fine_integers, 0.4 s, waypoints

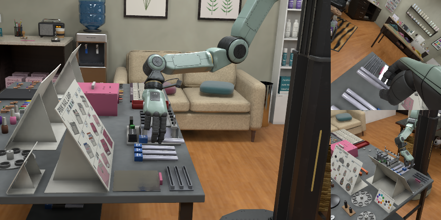R 575 306 108, 6 0 -100, -2 100 0, 18, tips 19 38 148, 31 75 150, 8 75 149, -13 52 68. Base. Camera 677 1608 577, -10 -96 -27, -100 9 4
57519,30553,10775,-327,30768,52,1815,1947,3760,14799,3085,7499,14986,752,7470,14930,-1348,5218,6757,0,0,0

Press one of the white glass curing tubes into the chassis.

56812,22584,14775,-335,30877,-49,397,2163,6175,13936,2838,6189,14477,695,6263,14425,-1347,5227,6758,2,0,-2
